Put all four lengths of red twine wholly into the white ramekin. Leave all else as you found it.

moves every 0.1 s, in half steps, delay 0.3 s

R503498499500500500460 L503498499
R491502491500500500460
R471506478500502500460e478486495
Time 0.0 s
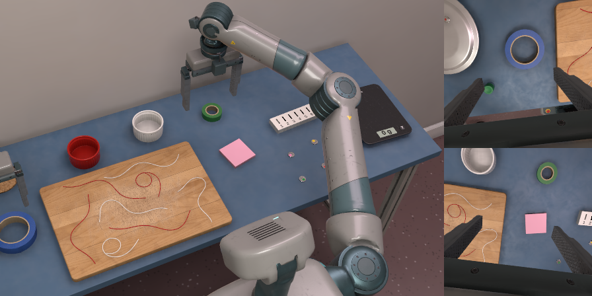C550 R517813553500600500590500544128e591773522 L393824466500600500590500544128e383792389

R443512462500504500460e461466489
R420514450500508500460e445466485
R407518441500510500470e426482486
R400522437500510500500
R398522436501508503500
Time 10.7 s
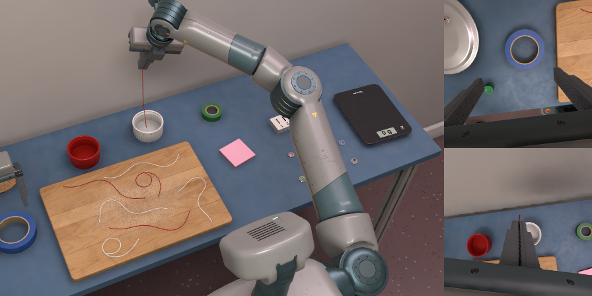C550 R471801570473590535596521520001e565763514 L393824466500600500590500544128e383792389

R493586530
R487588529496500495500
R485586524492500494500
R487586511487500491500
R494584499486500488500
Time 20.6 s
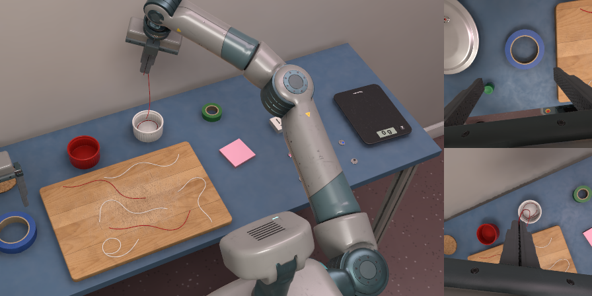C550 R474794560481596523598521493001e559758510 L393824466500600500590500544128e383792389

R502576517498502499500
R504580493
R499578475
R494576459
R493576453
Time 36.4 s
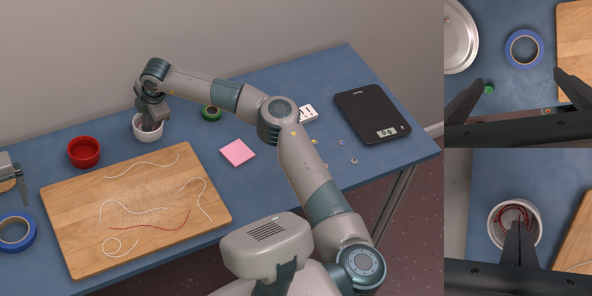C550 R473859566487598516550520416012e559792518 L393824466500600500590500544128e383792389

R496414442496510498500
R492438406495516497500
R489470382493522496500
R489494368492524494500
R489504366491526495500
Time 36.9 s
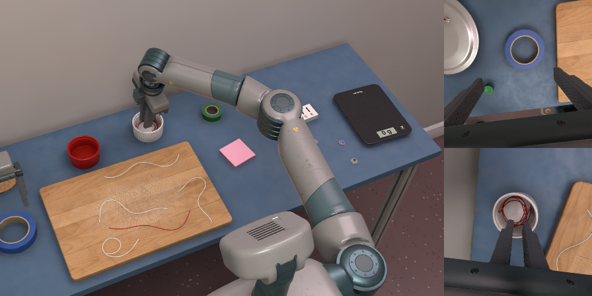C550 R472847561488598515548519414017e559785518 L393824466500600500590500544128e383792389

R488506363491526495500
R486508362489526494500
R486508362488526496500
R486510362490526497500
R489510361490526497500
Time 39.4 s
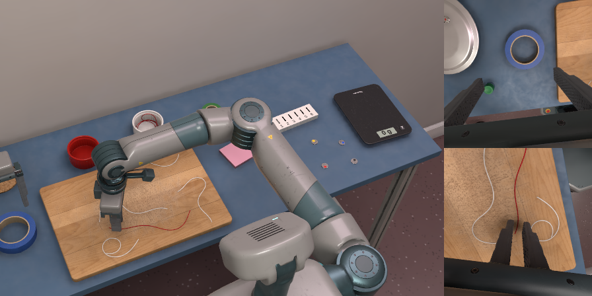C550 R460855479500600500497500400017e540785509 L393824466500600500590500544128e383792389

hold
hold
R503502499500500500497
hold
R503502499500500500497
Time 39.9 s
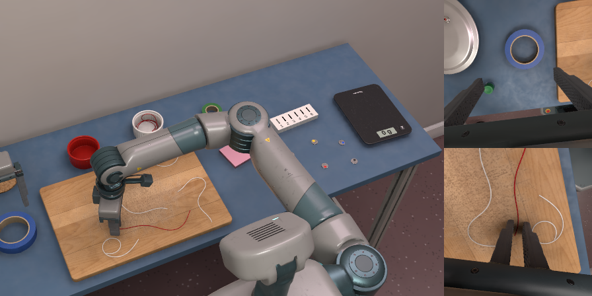C550 R459859479500600500497500400017e539788508 L393824466500600500590500544128e383792389

hold
R503502499500500500497
hold
R503502499500500500497
hold
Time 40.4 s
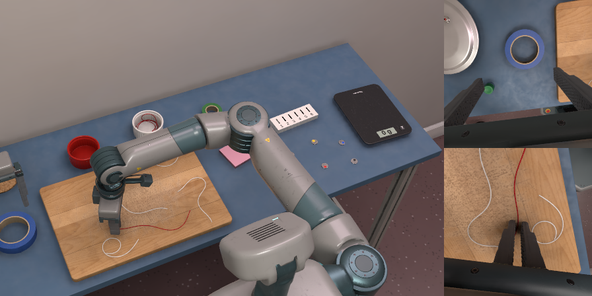C550 R459859479500600500497500400006e539788508 L393824466500600500590500544128e383792390

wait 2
R502484505502498501500
R503456515502496501500
R506426532506492501500
R508410554510486503500
R511406571512482502500
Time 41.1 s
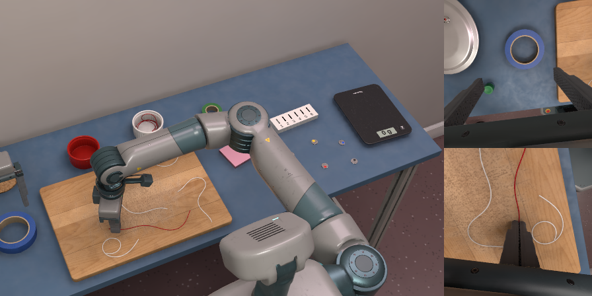C550 R459859479500600500498500400001e539788508 L393824466500600500590500544128e383792390

R512406581514480503500
R511410587514478503500
R512412590513478505500
R513414592513480505500
R513416597513480505500
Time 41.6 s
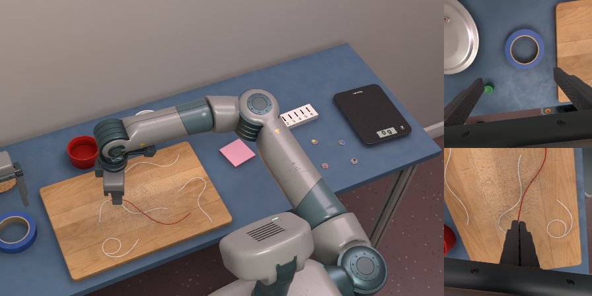C550 R460840492498600507508507401001e544776509 L393824466500600500590500544128e383792389

R514420599513480505500
R513424601512480506500
R515428602512482506500
R515430605512482506500
R517434606512482506500
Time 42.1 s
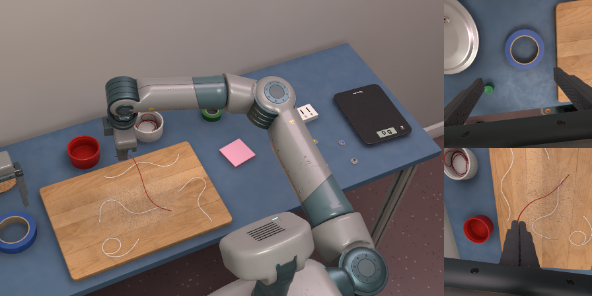C550 R462821513493598516524518405001e552767510 L393824466500600500590500544128e383792389

R516440608512482506500
R516444603512484508500
R515450598510486507500
R514456586510488507500
R512462576509488505500
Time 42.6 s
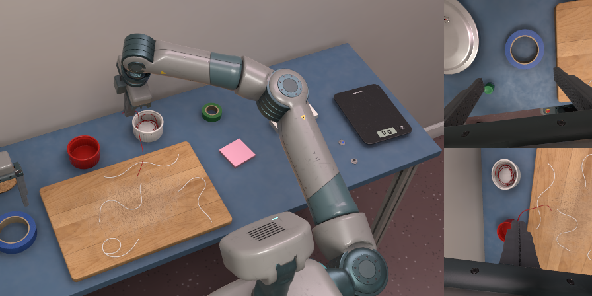C550 R465806537485596523537527411001e557762511 L393824466500600500590500544128e383792389

R512468565507490504500
R511472553505492503500
R508478540504494505500
R508482529
R506488519504498502500
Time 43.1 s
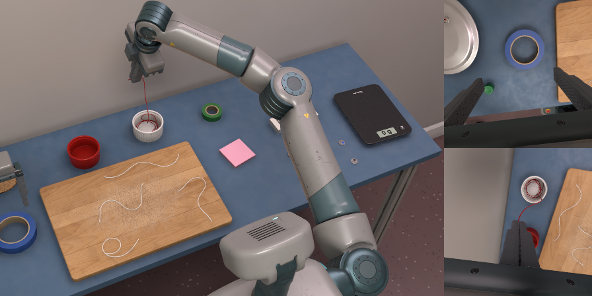C550 R468797557478594526544534417001e558760511 L393824466500600500590500544128e383792389

hold
hold
hold
hold
hold
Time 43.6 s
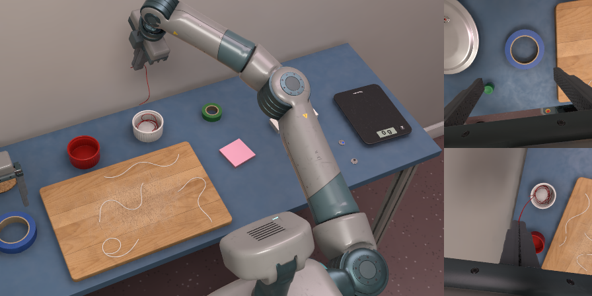C550 R468794563476593528546536419001e557760510 L393824466500600500590500544128e383792389

hold
hold
hold
hold
hold
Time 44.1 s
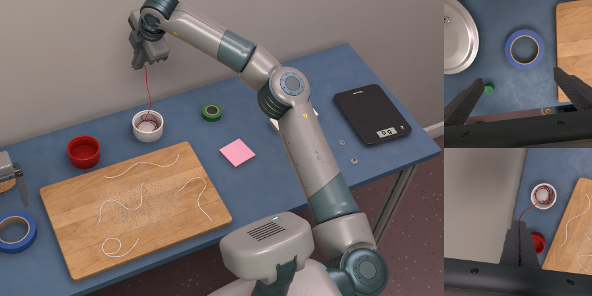C550 R468794564476593528546536419001e557760510 L393824466500600500590500544128e383792389

hold
R506516514504500502500
R508534529506498501500
R514554521503498499500
R515566501499498497500
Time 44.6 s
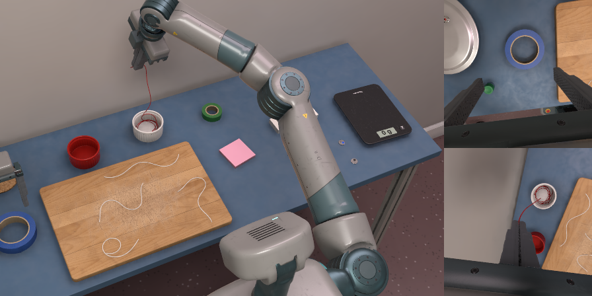C550 R468794564476593528546536419001e557760510 L393824466500600500590500544128e383792389

R510574485
R498578481
R482584482
R472588485498500499500
R467588490496500498500
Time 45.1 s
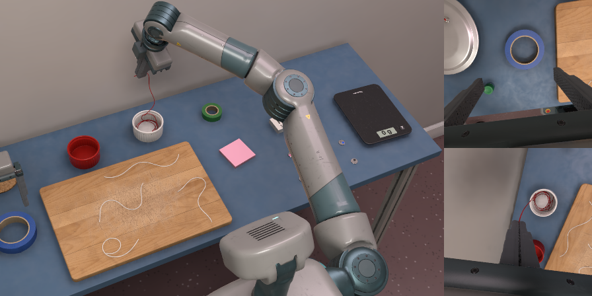C550 R470806566477593529547537420001e562766514 L393824466500600500590500544128e383792389

R471588494493500496500
R482586500490500493500
R499584506488500492500
R512580506487500491500
R526574507488500492500
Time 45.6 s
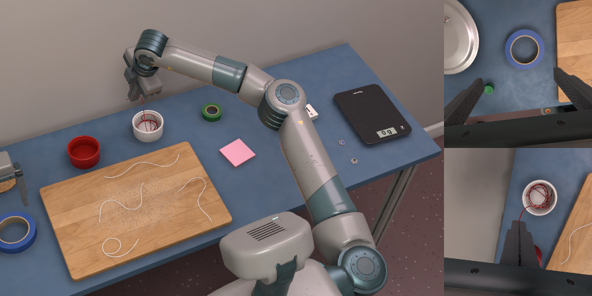C550 R464826564478594527548535419001e558776516 L393824466500600500590500544128e383792389

R531568505488500492500
R536562505493500492500
R531562500494500495500
R528564494
R532558490
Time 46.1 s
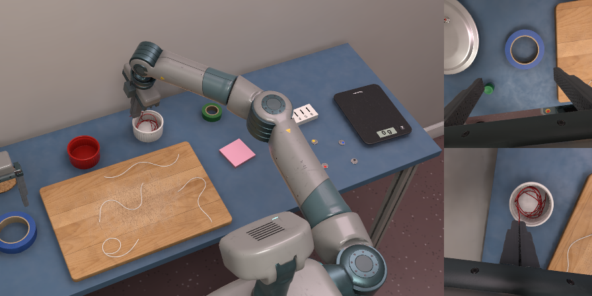C550 R466844565485597518550523417001e553786515 L393824466500600500590500544128e383792389

R539544491
R533526501
R521510516
R511500517
hold
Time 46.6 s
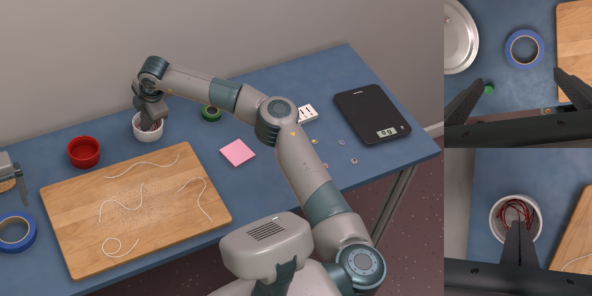C550 R473858565487598516551520416001e560793519 L393824466500600500590500544128e383792389

hold
hold
R503494499500500500516
R503488499
R501470498
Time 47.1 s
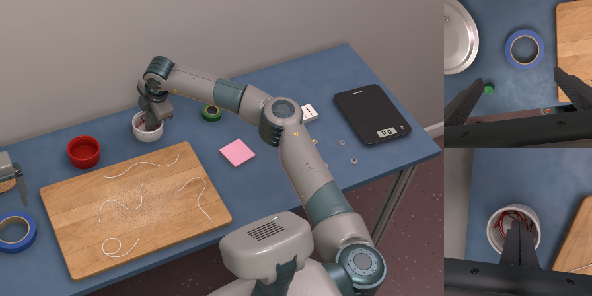C550 R475859567487598515551520416001e561794519 L393824466500600500590500544128e383792389

R503446499
R503416499
R504394500502500501500
R504380500504500502500
R506378501505500503500
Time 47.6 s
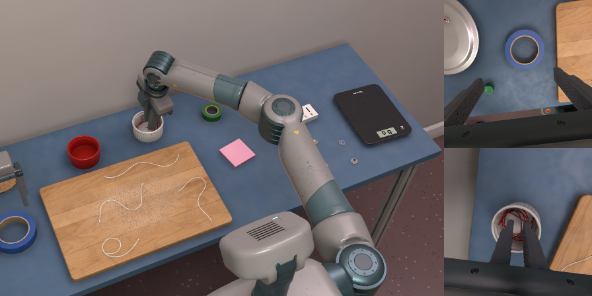C550 R475853567487598515551520416017e561792519 L393824466500600500590500544128e383792389

R508378502505500503500
R507384504505500503500
R505402503504500505500
R504426500
R506458501
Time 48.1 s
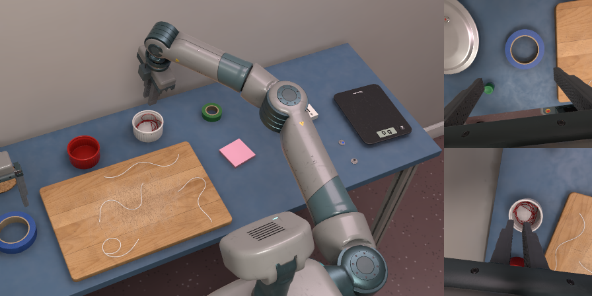C550 R476827568486597518550523417017e560778517 L393824466500600500590500544128e383792389

R504480500
hold
hold
hold
R504514497501494494483
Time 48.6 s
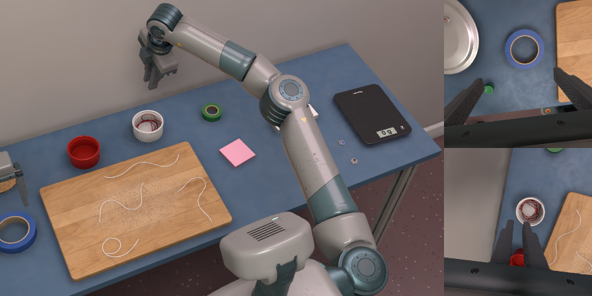C550 R476815568484597520550525417017e560770515 L393824466500600500590500544128e383792389

R506532497501486489500
R505554496500476482500
R507566495500472478500
R505574494499468475500
R507574495502468474500
R506576497505468473500
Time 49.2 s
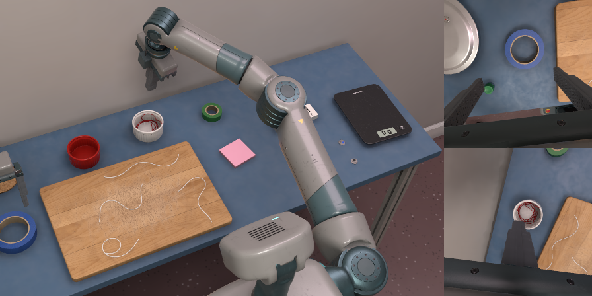C550 R476819568488597519557522421000e557772514 L393824466500600500590500544128e383792389

R508574497507470474500
R508576497507472474500
R509574500507474477500
R509570500506482485500
R509562500504490493500
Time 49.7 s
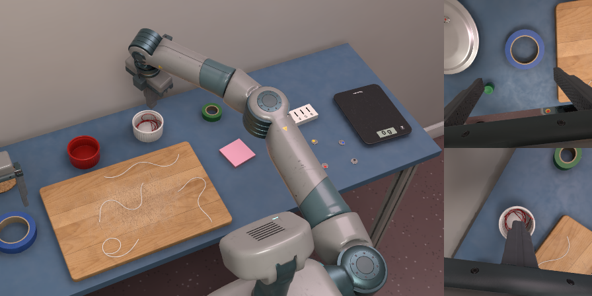C550 R477837568504598520578509438000e549780513 L393824466500600500590500544128e383792389

R512548499501496498500
R512536499
R509526500500498500500
R505524498
R505524498500498500500
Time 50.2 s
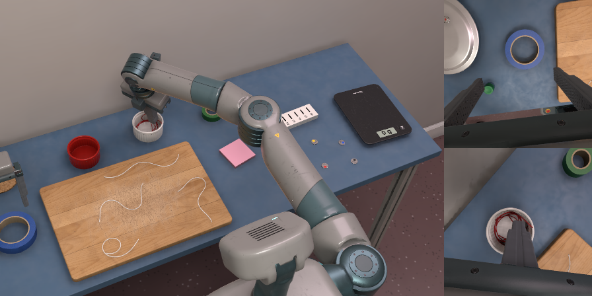C550 R478852568512596524586502449000e547788513 L393824466500600500590500544128e383792389

R504522500500498500500
R504514500
hold
hold
hold
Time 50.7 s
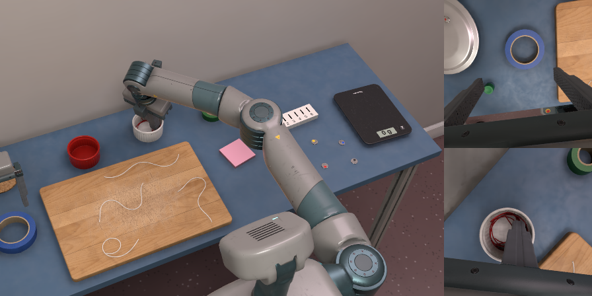C550 R479859568512596524587502451000e548791514 L393824466500600500590500544128e383792389

R496484495498500504500
R489466494495498509500
R488442494493496514500
R491424495491492518500
R491408500493484521500
R488400501494476524500
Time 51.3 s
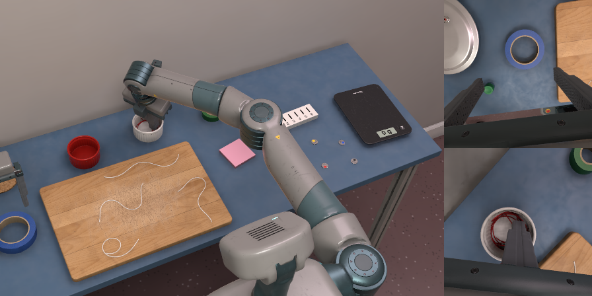C550 R478857568510597523587503451000e548790514 L393824466500600500590500544128e383792389

R490410502495474522500
R493430501498478517500
R496460500
R498482499500494504500
hold
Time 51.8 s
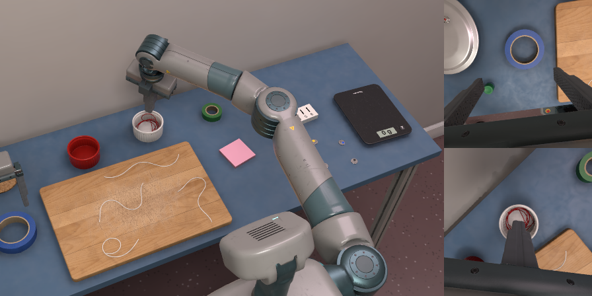C550 R475838568492598518592515463000e556782516 L393824466500600500590500544128e383792389

hold
hold
hold
hold
R503502477498498499517
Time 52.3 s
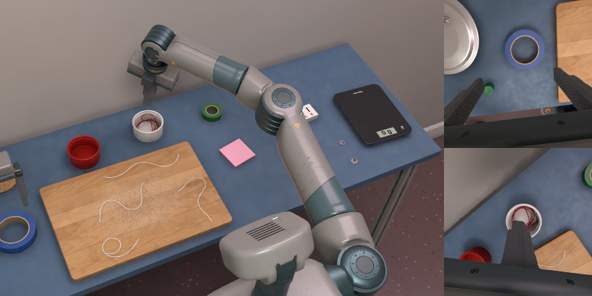C550 R474833569486598517593519468000e558780516 L393824466500600500590500544128e383792389

R502506452495496497500
R502512422492492494500
R501514402490490493500
R500518387489488490500
R502522384488486489500e500504500
R502526384488486489500
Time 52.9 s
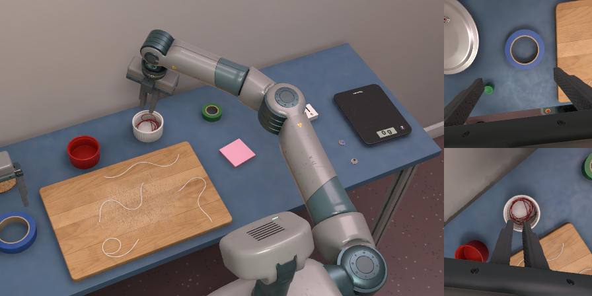C550 R474834562488598515594516470017e560780517 L393824466500600500590500544128e383792389

R501530386488486489500
R502534388489488490500
R501538397489488490500
R502536418490490493500
R502530440492492494500
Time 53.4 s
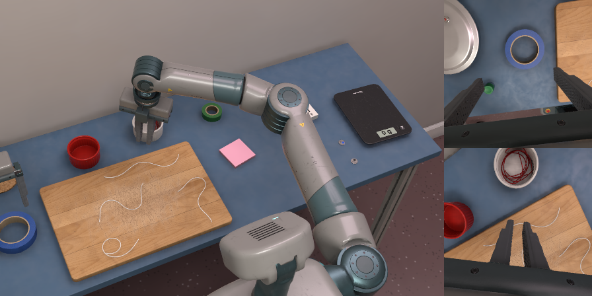C550 R474840536494600506597507479017e561781518 L393824466500600500590500544128e383792389

R502518465
hold
hold
hold
hold
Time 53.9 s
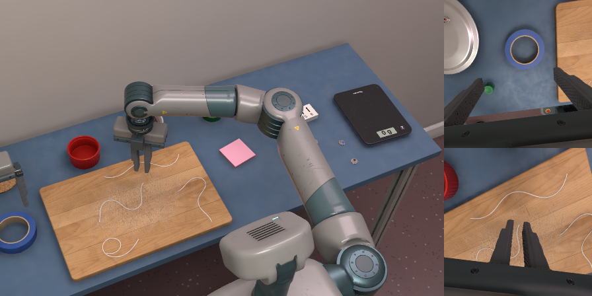C550 R473848519500600500599500485017e559785518 L393824466500600500590500544128e383792389

R502512488
R502530474500498500500
R501546464
R501550464500496500500
R502544474
R503532486
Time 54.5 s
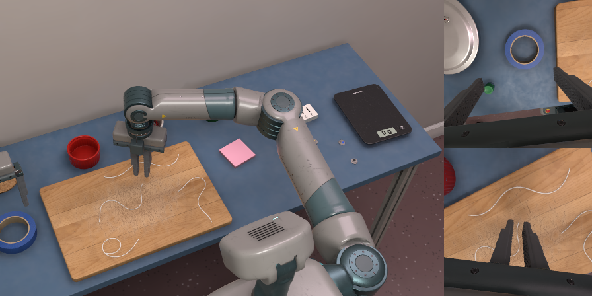C550 R473850517500600500599500486017e559786518 L393824466500600500590500544128e383792389

R502516496
hold
hold
R503502499499500502497
hold
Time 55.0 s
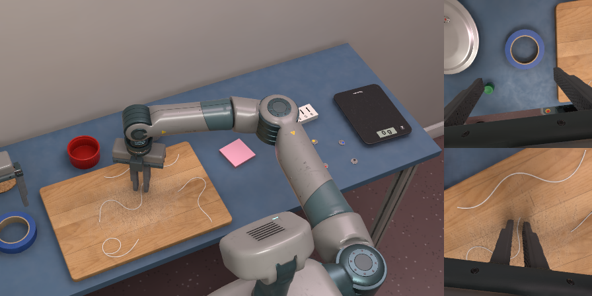C550 R473859512501600500599499488017e558791518 L393824466500600500590500544128e383792389

R504502500500500500500
R503502499500500500497
hold
R503500499500500500497
hold
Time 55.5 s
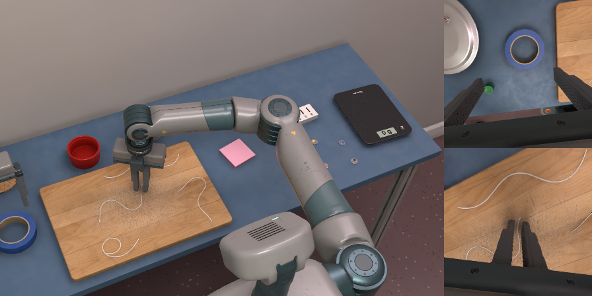C550 R473859512500600500599500488011e558791518 L393824466500600500590500544128e383792389

R503500499500500500497
hold
hold
R505498498500504500500
R508492497500510500500
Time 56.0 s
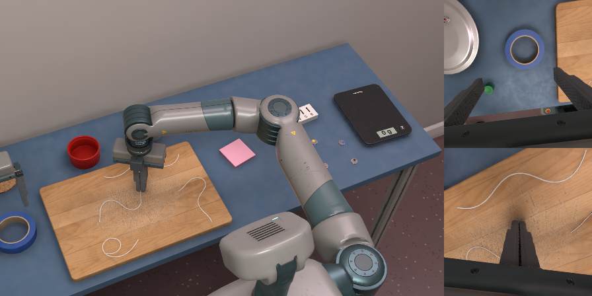C550 R473859512500600500599500488001e558791518 L393824466500600500590500544128e383792389

R513488496500520500500
R517488493500528500500
R521492490500536500500
R523494490500540500500
R523496490500542500500
R524496488500542500500
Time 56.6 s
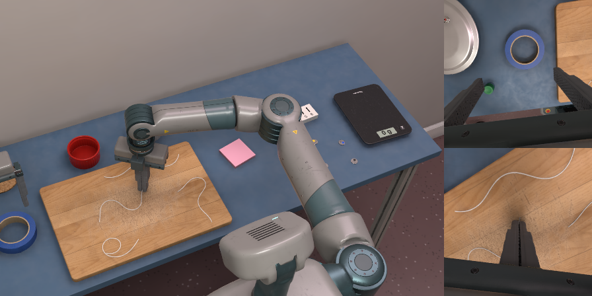C550 R475858512500600500597500477001e560790519 L393824466500600500590500544128e383792389

R523498485500544500500
R522498484500544500500
R520498483500544500500
R521498482500542500500
R519498481500542500500e508494502
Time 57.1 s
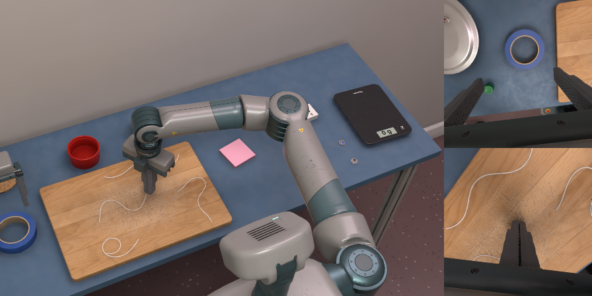C550 R479857509500600500585500447001e564789520 L393824466500600500590500544128e383792389

R518498478500542500500e508494502
R516498477499542502500e506492501
R516500477499542502500
R516500477500544500500
R515498476500544500500
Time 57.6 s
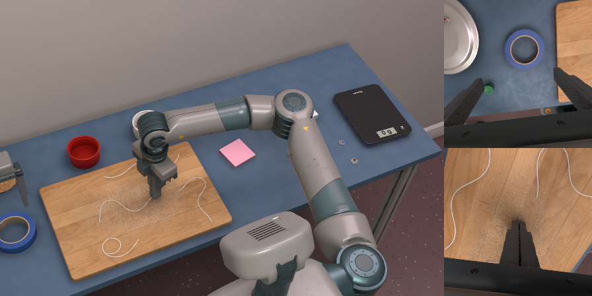C550 R483857505500600500562500422001e567788521 L393824466500600500590500544128e383792389

R511498474500542500500
R509498473500542500500
R508500475498538499500
R507502479498534499500
R505504482500528500500
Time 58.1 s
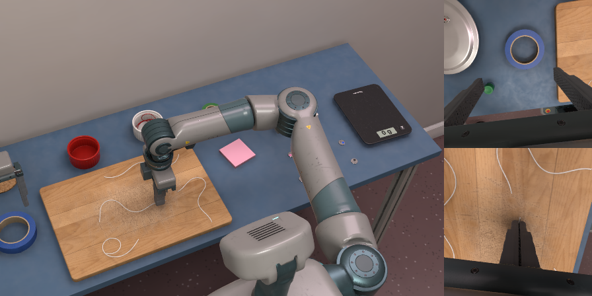C550 R486858500500600501532501405001e569787521 L393824466500600500590500544128e383792389

R506504485500522500500
R504502488500514500500
R503500495499508502500
hold
hold
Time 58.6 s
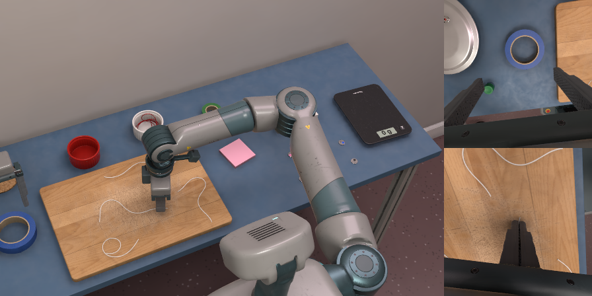C550 R487858496500600500507500400001e568786521 L393824466500600500590500544128e383792389

hold
R503496499500500500529
R503490499
R503472499
R504450500
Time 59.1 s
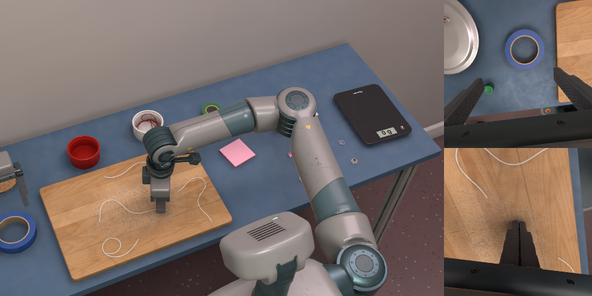C550 R487859495500600500504500400001e568787521 L393824466500600500590500544128e383792389

R511422506500496500500
R519402515500490500500
R534398534500482500500
R549404548500474500500
R560412558500470500500
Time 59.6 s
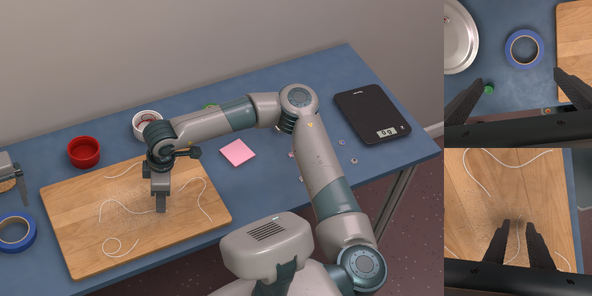C550 R488851495500600500504500400030e569782520 L393824466500600500590500544128e383792389

R564416563500468500500
R564420563501468498500
R562424559501470498500
R551436549501474498500
R540452536500480500500e529480497
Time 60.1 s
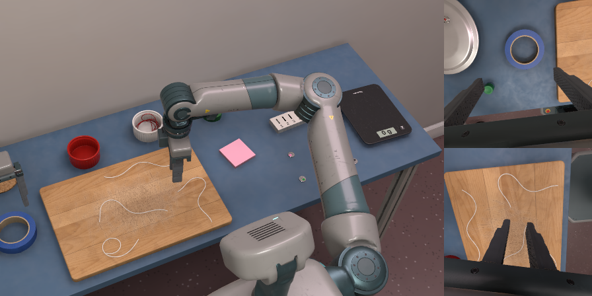C550 R498830506499600500523500403030e582773521 L393824466500600500590500544128e383792389

R523472521
hold
hold
hold
hold
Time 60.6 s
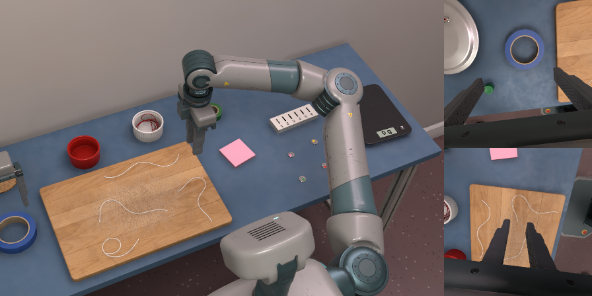C550 R508817517500600500541500409030e591768520 L393824466500600500590500544128e383792389

hold
hold
hold
hold
hold
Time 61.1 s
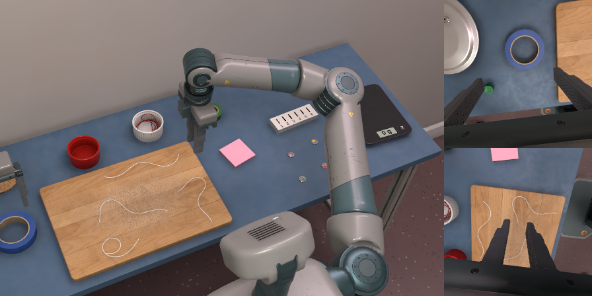C550 R508817517500600500541500409030e591768520 L393824466500600500590500544128e383792389

hold
hold
hold
hold
hold
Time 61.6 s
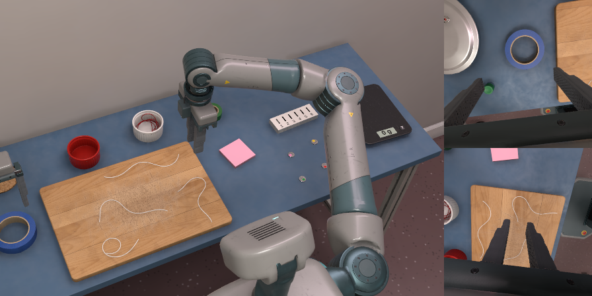C550 R508817517500600500541500409030e591768520 L393824466500600500590500544128e383792389

done
